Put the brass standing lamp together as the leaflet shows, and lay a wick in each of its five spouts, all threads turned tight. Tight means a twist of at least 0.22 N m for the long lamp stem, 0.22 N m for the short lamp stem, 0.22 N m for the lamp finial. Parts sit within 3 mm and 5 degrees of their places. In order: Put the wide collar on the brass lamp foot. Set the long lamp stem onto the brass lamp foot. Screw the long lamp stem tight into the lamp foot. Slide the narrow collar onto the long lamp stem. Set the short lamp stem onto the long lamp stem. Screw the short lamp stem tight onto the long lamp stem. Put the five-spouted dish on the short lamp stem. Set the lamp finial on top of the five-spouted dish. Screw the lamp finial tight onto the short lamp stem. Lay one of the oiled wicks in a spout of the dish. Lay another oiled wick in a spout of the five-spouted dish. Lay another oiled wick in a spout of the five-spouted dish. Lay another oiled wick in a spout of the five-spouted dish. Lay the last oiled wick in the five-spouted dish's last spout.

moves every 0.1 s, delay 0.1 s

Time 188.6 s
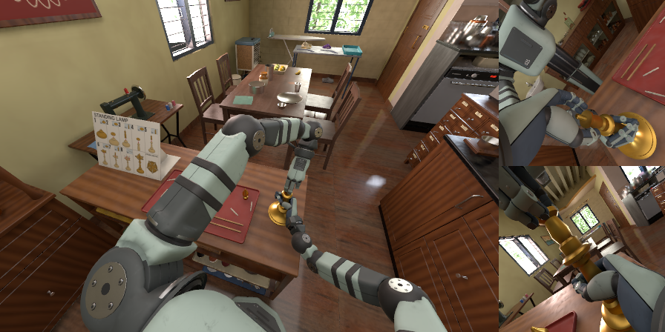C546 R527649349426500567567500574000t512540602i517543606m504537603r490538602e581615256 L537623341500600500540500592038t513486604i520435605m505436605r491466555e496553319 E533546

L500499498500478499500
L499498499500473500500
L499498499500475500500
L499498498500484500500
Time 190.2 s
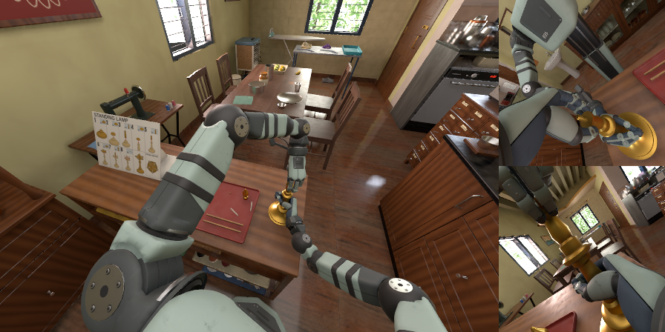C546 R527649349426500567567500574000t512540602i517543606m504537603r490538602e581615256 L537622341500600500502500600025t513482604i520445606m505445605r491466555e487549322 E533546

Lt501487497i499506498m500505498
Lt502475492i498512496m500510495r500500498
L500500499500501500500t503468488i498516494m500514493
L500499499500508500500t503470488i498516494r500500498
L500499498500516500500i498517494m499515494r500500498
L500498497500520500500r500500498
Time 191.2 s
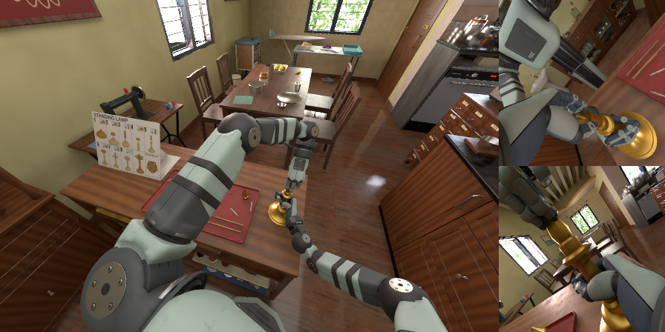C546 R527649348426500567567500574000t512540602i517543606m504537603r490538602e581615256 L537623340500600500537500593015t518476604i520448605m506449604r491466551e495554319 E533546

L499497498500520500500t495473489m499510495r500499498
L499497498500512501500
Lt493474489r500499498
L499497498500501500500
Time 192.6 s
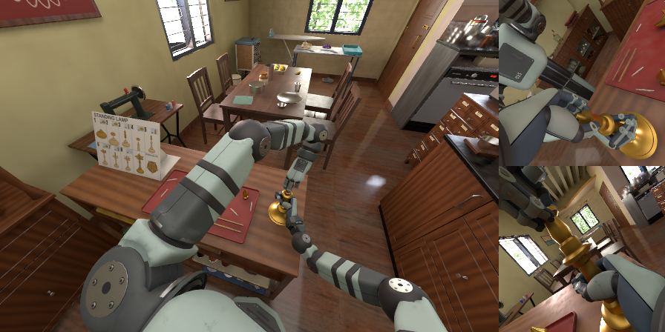C546 R527649349426500567567500574000t512540602i517543606m504537603r490538602e581615256 L537623341500600500557500582022t519479604i520444605m504446605r491464547e499555317 E533546

Lt494507500m501489500r501502506
Lt496503500i500496500m501495500
Lt498500500r500500503
Lr500500502
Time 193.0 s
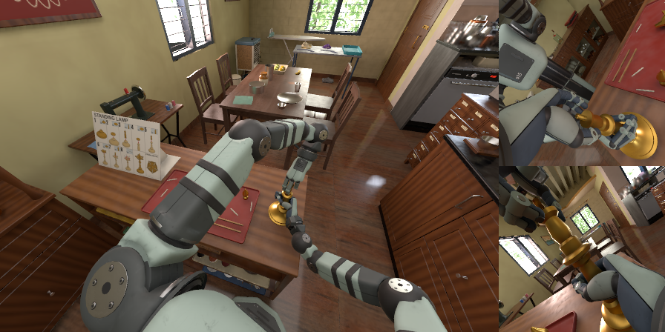C546 R527649349426500567567500574000t512540602i517543606m504537603r490538602e581615256 L537623341500600500557500582039t514486604i520435605m505435605r492466554e499555317 E533546

Lt499500500
Lr500500501
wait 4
L499499498
hold
hold
L499499498501488500500
L500498498501477500500
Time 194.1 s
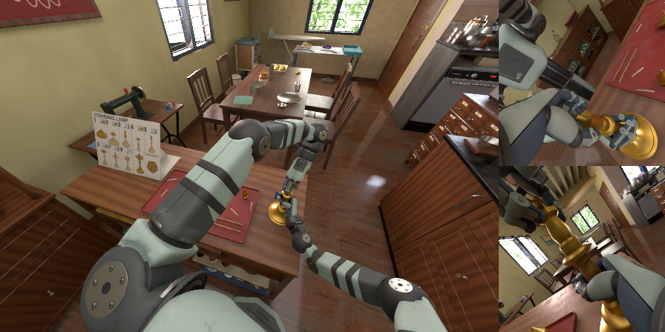C546 R527649349426500567567500574000t512540602i517543606m504537603r490538602e581615256 L537623341500600499557500582039t513486604i520435605m505435605r492466555e499555317 E533546

L499497499500471500500
L499498499500473500500
L499498499500483500500
L500499498
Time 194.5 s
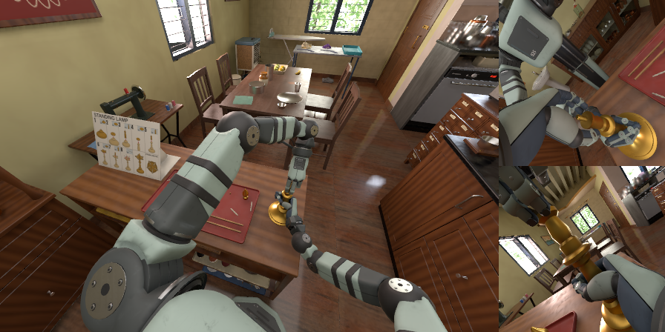C546 R527649349426500567567500574000t512540602i517543606m504537603r490538602e581615256 L537622341500600500523500597039t513486604i520435605m505435605r492466555e492552320 E533546

hold
Lt500499500i499502500
Lt500495500i499505500m500504500
Li500505500
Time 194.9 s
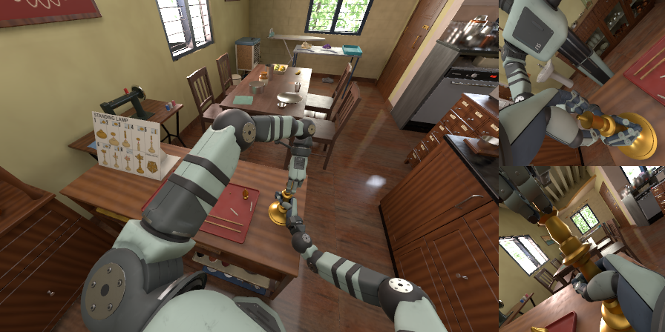C546 R527649349426500567567500574000t512540602i517543606m504537603r490538602e581615256 L537622341500600500518500598039t513486604i520435605m505435605r492466555e491551321 E533546

Li500505500m500504501
Lt500497500i500504500m500504501
Lt500497500i500505500m500504500
Lt500497500i500504500m500505500
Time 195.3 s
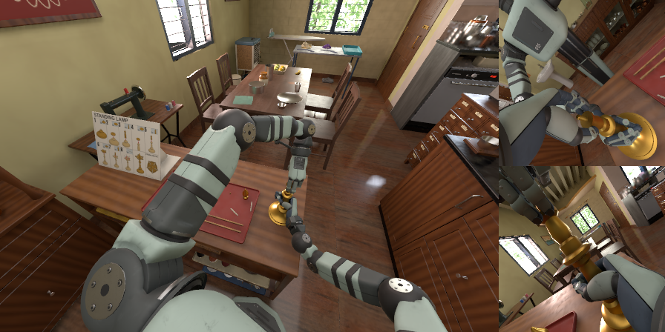C546 R527649349426500567567500574000t512540602i517543606m504537603r490538602e581615256 L537622341500600500518500598028t513482604i520442605m505440605r492466555e491551321 E533546

Lt500501500i500505500m500505500
Li500499500m500505500
Li500499500m500505500
Lt501488498i499506499m500504498r500500499
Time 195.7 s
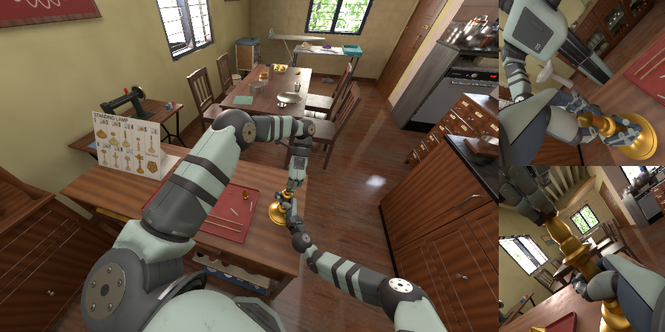C546 R527649349426500567567500574000t512540602i517543606m504537603r490538602e581615256 L537622341500600500518500598025t513483604i520444605m505446606r492466555e491551321 E533546

Lt501478495i499511497m499509496r500500497
L500499499500501500500t501485497i499508498m499506497
L500499499500508500500t501483495i499509497m500508496
L500499498500516500500t501481494i498510497m500510496r500500498
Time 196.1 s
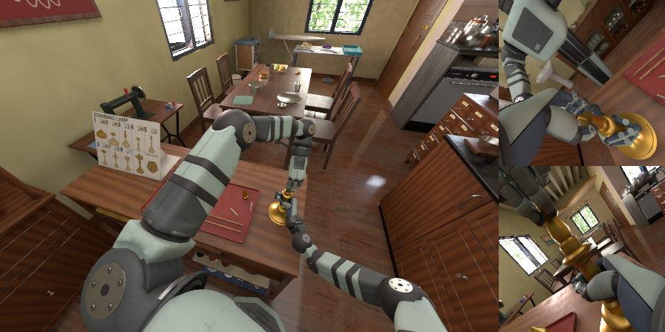C546 R527649349426500567567500574000t512540602i517543606m504537603r490538602e581615256 L537622341500600500520500598021t513479604i520446605m505446605r492466553e491552321 E533546

L500499498500519500500t501479493i498511496m500510495r500500498
L499499498500520500500t500476492i498513496m500511495r500500498
L499499498500520500500t499474490i498515494m500512494r500500498
L499499498500521500500t498472489i498516494m500513494r500500498
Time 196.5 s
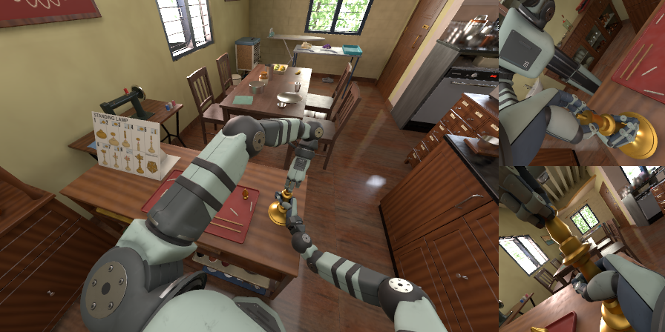C546 R527649348426500567567500574000t512540602i517543606m504537603r490538602e581615256 L537623341500600500549500587017t516477604i519447605m505448604r492466550e497555318 E533546

L499498498500521500500r500499498
L499497497501519500500t498472488i498517494m499513494r500499498
L499496498501512500500t496472488
L499496498500505500500
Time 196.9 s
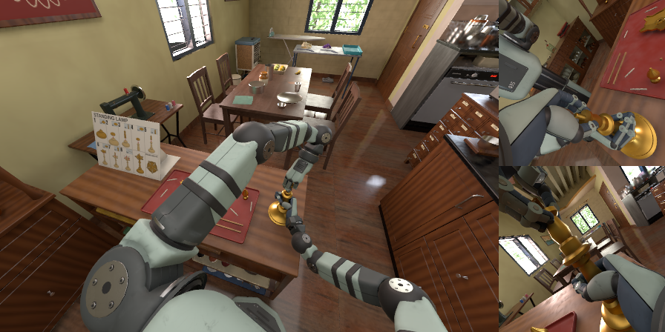C546 R527649348426500567567500574000t512540602i517543606m504537603r490538602e581615256 L537624340500600500568500573014t518476604i519448605m505450604r492465548e500556316 E533546

Lt494472488r500499499
hold
Lt495478492i498512496m500509496
Lt498492498i499504499m500503499
Lt501500500i500499500m500499500r500501501
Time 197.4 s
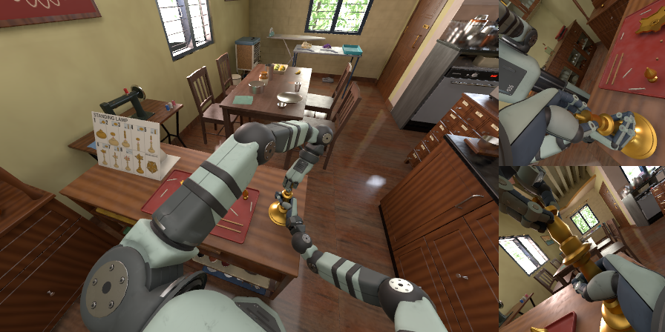C546 R527649348426500567567500574000t512540602i517543606m504537603r490538602e581615256 L537624340500600500569500572014t518476604i520448605m504450604r492464547e501556316 E533546

Lt500501500
Lm500499499
L499498498t499500499i500500499
Lt499502499i500498499m500498499
Lt497506500i499492500m501493500r500501502
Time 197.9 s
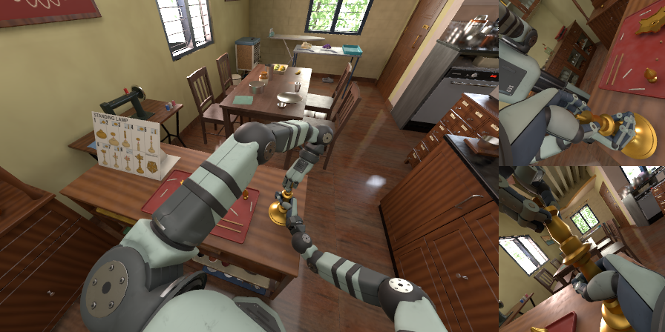C546 R527649348426500567567500574000t512540602i517543606m504537603r490538602e581615256 L537623341500600500570500572020t519479604i520445605m504447605r492465548e501556316 E533546

Lt495510501i500488500m501488500r500501505
Lt495508501i499491500m501489500
Lt497503500i500496500m501495500r500500505
Lt498499500i500501500
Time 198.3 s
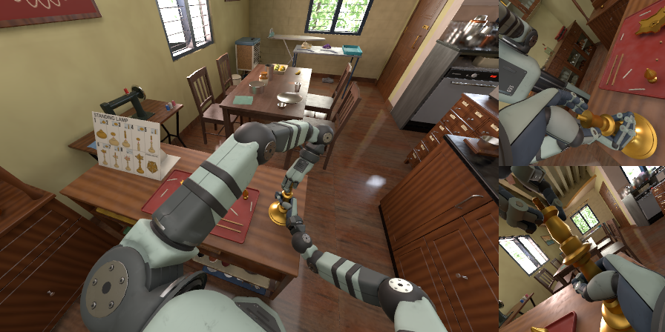C546 R527649349426500567567500574000t512540602i517543606m504537603r490538602e581615256 L537623341500600500570500572041t514488605i520434605m505435605r492466552e501556316 E533546

Li500501500
Lr500500501
hold
hold
L499487498
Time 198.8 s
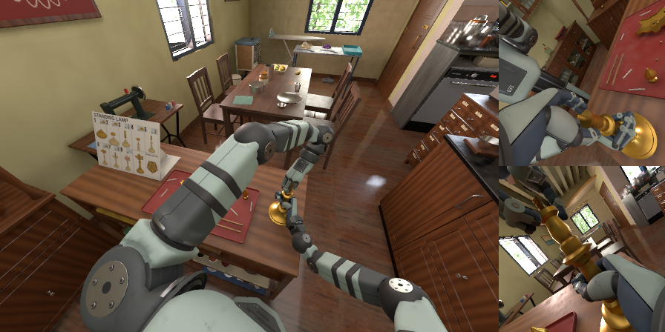C546 R527649349426500567567500574000t512540602i517543606m504537603r490538602e581615256 L537623341500600500570500572039t513486604i520435605m506435605r492466555e501556316 E533546

L499475499t500498500i500501500m500501500
L495471502501496500500t500495500i500505500m500504500
L490475506501489500500
L486482510502478499500t500495500i500505500m500504501
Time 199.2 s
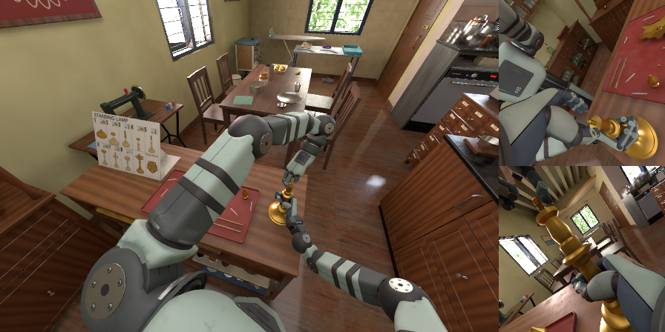C546 R527649349426500567567500574000t512540602i517543606m504537603r490538602e581615256 L536614342500600501567500575033t513484605i520438605m506437605r492466555e499552316 E533546

L482490514502469499500t500496500i500504500m500504501
L479495516503464499500t500496500i500504500m500504500
L478498517503463499500t500497499i500501500m500502499
L478499517503463499500t500489497i500505499m500505498r500500499
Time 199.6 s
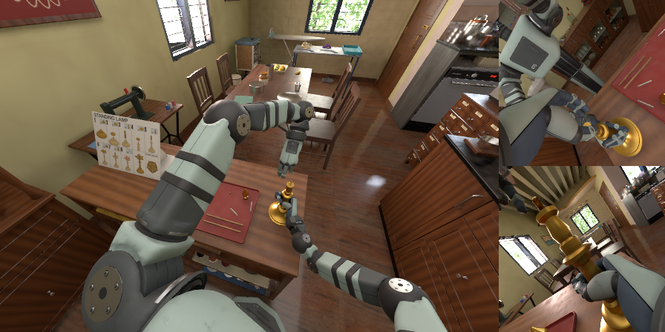C546 R527649349426500567567500574000t512540602i517543606m504537603r490538602e581615256 L529610348500600504527496596024t513479605i520443605m506442605r492466555e488546320 E533546

L477500517503463499500t500499500i500501500m500501500r500500501
L476501516504464500500t500494499i500503499m500503499r500500499
L474503516504463501500t500504502i500498501m500499501r500500501
L475505515503463501500
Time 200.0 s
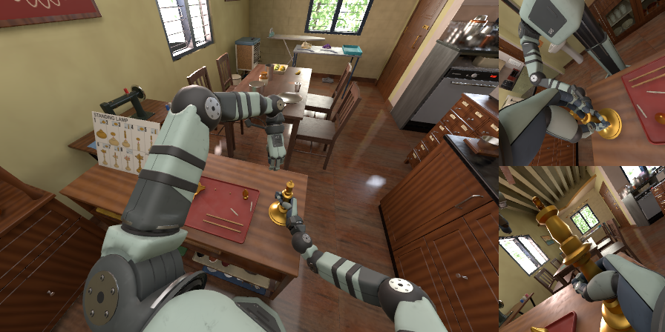C546 R527649349426500567567500574000t512540602i517543606m504537603r490538602e581615256 L519611356497600508474491596015t513473603i520446605m506445604r492466555e474541323 E533546

L475507514503463501500
L475508512503464502500t500502500
L475508511503464502500
L474509511502464503500e471495497
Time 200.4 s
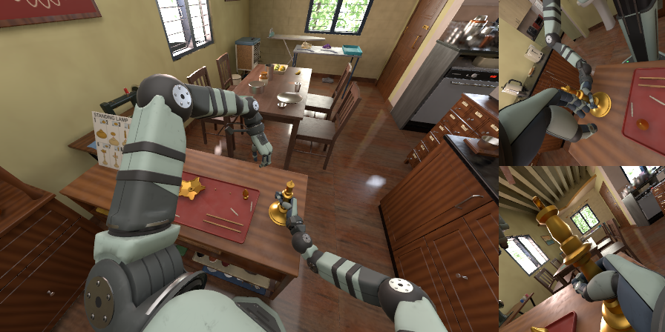C546 R527649349426500567567500574000t512540602i517543606m504537603r490538602e581615256 L507614364489599508423487563021t513477605i520444606m506444605r492466556e458535321 E533546

L474510511502464503500e472497497
L473510510502464503500
L473511509501463503500
L473511508501463503500
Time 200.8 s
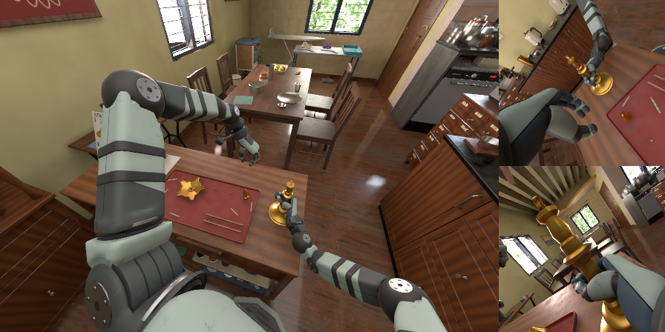C546 R527649349426500567567500574000t512540602i517543606m504537603r490538602e581615256 L497619368483598503404483521021t513477605i520444606m506444605r492466556e449533320 E533546

L473512507501464504500
L473512507500464504500
L472512507499463503500
L471512506499463503500
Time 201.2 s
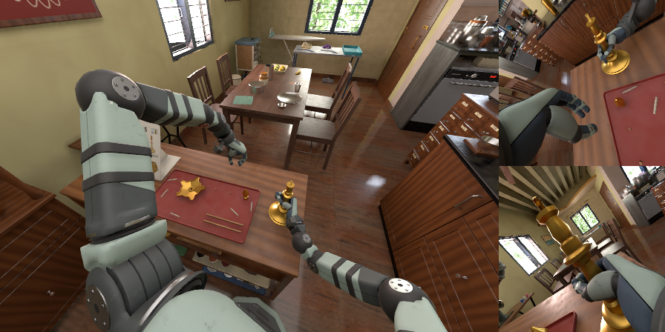C546 R527649349426500567567500574000t512540602i517543606m504537603r490538602e581615256 L483625372479597490410477462021t513477605i520444606m506444605r492466556e439533317 E533546

L470512505499464503500
L470512504499464503500
L470512504498463503500
L470511503498463502500
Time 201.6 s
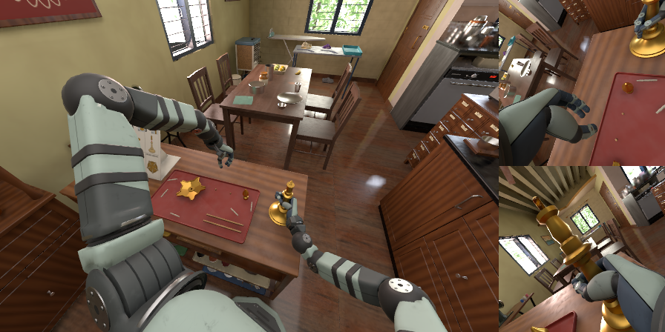C546 R527649349426500567567500574000t512540602i517543606m504537603r490538602e582615256 L471630375484596478443473422021t513477605i520444606m506444605r492466556e435534317 E533546

L469512503498463502500e493509503
L469511502497464502500e493511504
L468511501497464501500e495510505
L468511500498463500500e495510505
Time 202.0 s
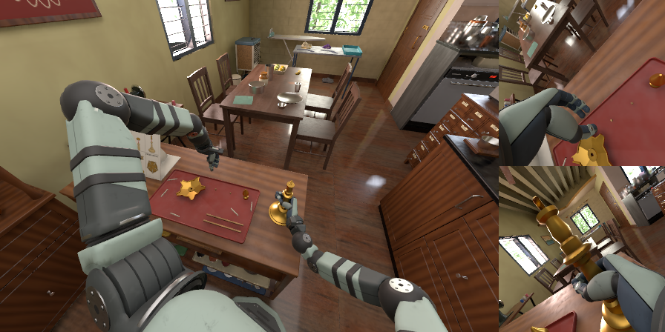C546 R527649349426500567567500574000t512540602i517543606m504537603r490538602e582615256 L459635376495595469485468406021t513477605i520444606m506444605r492466556e432537318 E533546

L468511499497463500500e495511505
L467511498497463500500
L467511498497464500500
L465511497498464499500
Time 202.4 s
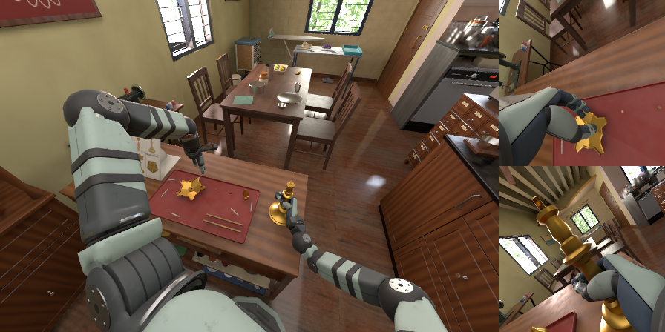C546 R527649349426500567567500574000t512540602i517543606m504537603r490538602e582615256 L446640376514593467536464414021t513477605i520444606m506444605r492466556e429541319 E533546

L464511496498463498500
L465511494498463498500
L466511494498463498500
L467511494499464498500
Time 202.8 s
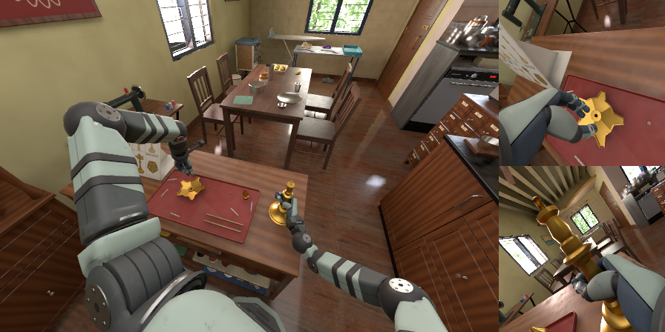C546 R527649349426500567567500574000t512540602i517543606m504537603r490538602e582615256 L431645375533591476574459446021t513477605i520444606m506444605r492466556e424547319 E533546

L467511493499464497500
L469513493500466497500
L473516493499470498500
L483520495499482499500
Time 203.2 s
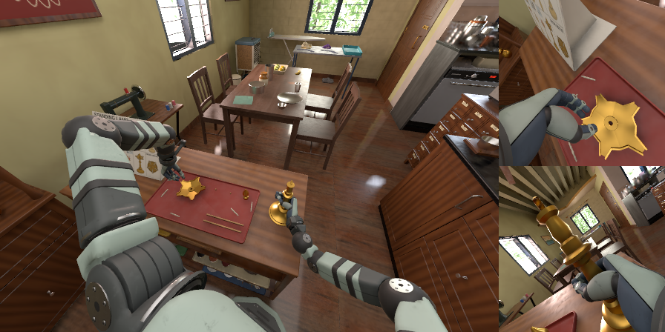C546 R528649349426500567567500574000t512540602i517543606m504537603r490538602e582615256 L417652374545589497589455494021t513477605i520444606m506444605r492466556e417556319 E533546

L494522497500493500500
L499515498
hold
hold
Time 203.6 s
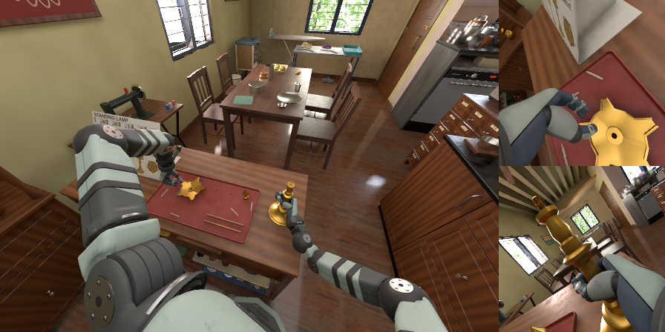C546 R527649349426500567567500574000t512540602i517543606m504537603r490538602e582615256 L415659374545589499589455500021t513477605i520444606m506444605r492466556e418560320 E533546

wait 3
L501498498
L502498499
hold
hold
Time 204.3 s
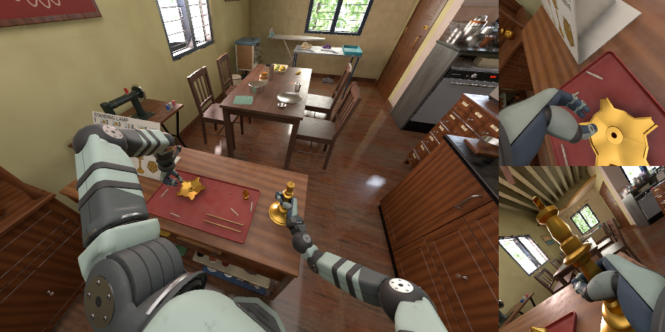C546 R527649349426500567567500574000t512540602i517543606m504537603r490538602e582615256 L415659374545589499589455500021t513477605i520444606m506444605r492466556e418560321 E533546

hold
L500508496
L500517495
L500520496
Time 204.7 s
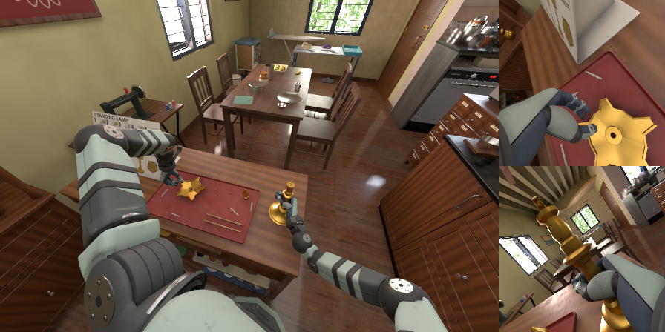C546 R527649349426500567567500574000t512540602i517543606m504537603r490538602e582615256 L415661373545589499589455500021t513477605i520444606m506444605r492466556e418562321 E533546

L500518497501499500500
L500515498
L500514498
L504509499
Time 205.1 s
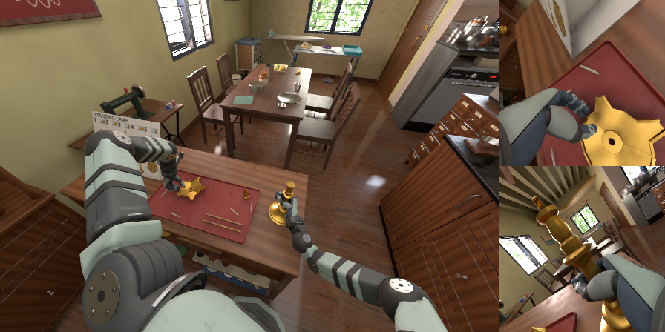C546 R527649349426500567567500574000t512540602i517543606m504537603r490538602e582615256 L415669373545589500589455500021t513477605i520444606m506444605r492466556e419566323 E533546

L508505498
L511504498
L511503498t500498500i501499501m500500501
L508503498t500495500i501498501m500503501
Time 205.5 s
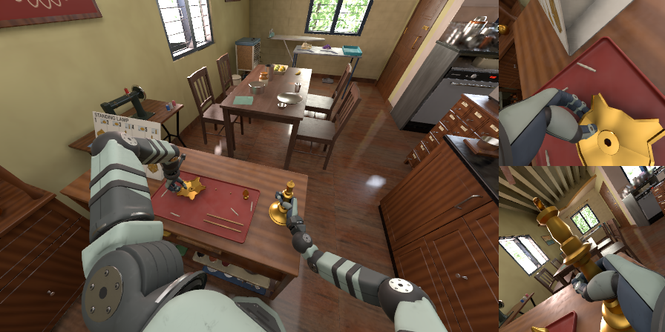C546 R527649349426500567567500574000t512540602i517543606m504537603r490538602e582615256 L417670374545589501589455500018t513477605i519447605m505446604r492466556e421566325 E533546

L505503498t500495500
Lt500495500m500503501
Lt500495500m500503501
Lt499500500m500504501
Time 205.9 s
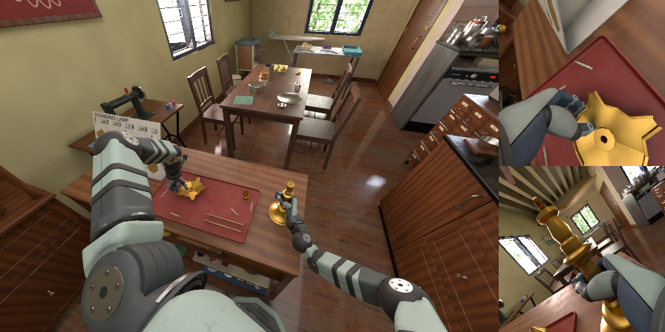C546 R527649349426500567567500574000t512540602i517543606m504537603r490538602e582615256 L419671374545589501589455500010t513473605i520449604m505450605r492466556e421566325 E533546

Lt500498499i500498501m500500499
Lt501489496i500502499m500503497r500500499
Lt502478491i499507498m499507495r500500497
Lt503474488i499509497m499511495
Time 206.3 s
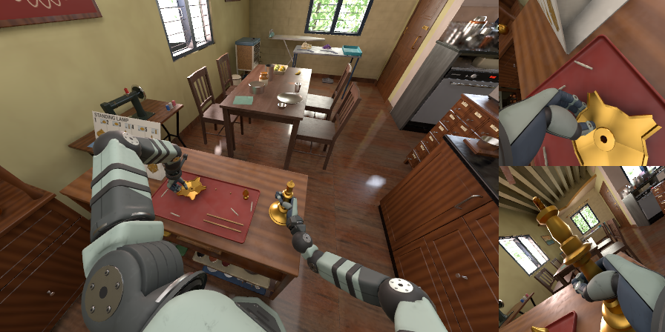C546 R527649349426500567567500574000t512540602i517543606m504537603r490538602e582615256 L419671374545589501589455500008t513471604i519450604m505451604r492466555e421567324 E533546

L501500497500501499500t503475489m499511495
L500498497500500494500i499510497r500500498
L498496497500500488500t503478490i498510496r500500498
L497493498500500484500m500511494r500500498
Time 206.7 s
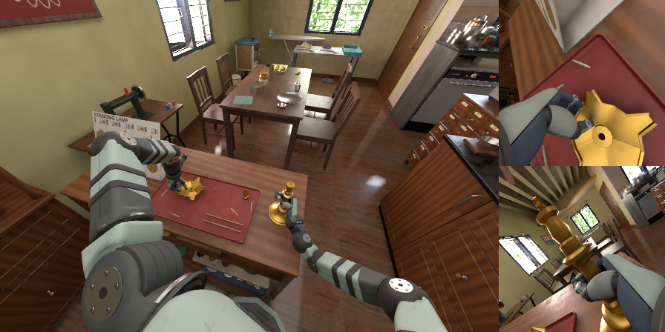C546 R527649349426500567567500574000t512540602i517543606m504537603r490538602e582615256 L419670373551586501586449500002t513466603i520451604m504452605r492466552e417567322 E533546

L497491498500500482500
L499490498500500481500t502483492i499509497m500513493r500500498
L499490498500500481500
L499490499500500481500
